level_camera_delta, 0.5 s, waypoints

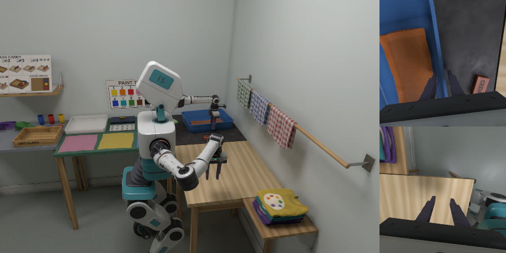R 147 892 1192, -1 99 14, -100 0 -9, 47. L 219 976 2005, -2 100 8, 28 9 -96, 32. Base. Camera 1024, 1 44 90, 100 -2 0

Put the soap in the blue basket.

R500500500 L500470496500500500500
